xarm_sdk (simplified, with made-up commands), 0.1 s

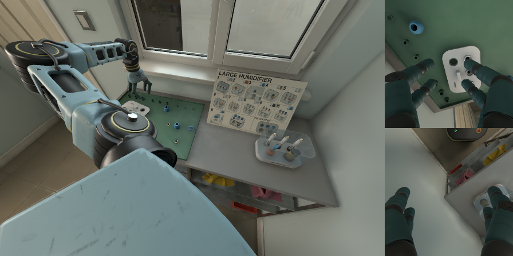R 431 -197 335, 0 0 -100, 0 100 0, 112, tips 19 -66 131, 19 66 131, -19 66 131, -19 -66 131. L 218 698 167, -1 2 -100, -98 -22 0, 43, tips 18 30 131, 19 -30 131, -19 -28 131, -19 29 131. Base. Head 54 52. Camera 96 62 604, 36 50 -79, 81 -59 0
right.set_servo_cartesian([431.3, -196.9, 334.8, 180.0, 0.0, 179.9])
right.set_gripper_position(850)
right.move_thumb(18.6, -65.9, 131.2)
right.move_index(18.6, 65.7, 131.2)
right.move_middle(-18.6, 65.7, 131.2)
right.move_ring(-18.6, -65.7, 131.2)
left.set_servo_cartesian([218.3, 697.9, 167.1, 180.0, 1.4, -77.4])
left.set_gripper_position(327)
left.move_thumb(18.5, 29.6, 130.6)
left.move_index(18.6, -29.5, 131.1)
left.move_middle(-18.6, -28.5, 131.1)
left.move_ring(-18.6, 29.0, 131.2)
base.move(0.0, 0.0, 0.0)
head.move(53.9, 52.0)

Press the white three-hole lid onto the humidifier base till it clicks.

right.set_servo_cartesian([431.4, -197.0, 334.7, 179.9, 0.0, 179.9])
left.set_servo_cartesian([179.9, 753.5, 146.1, 179.8, 0.6, -67.4])
left.set_gripper_position(328)
left.move_index(18.6, -29.6, 131.0)
left.move_middle(-18.6, -28.3, 130.9)
left.move_ring(-18.6, 28.3, 131.0)
base.move(-0.1, 0.1, 0.0)
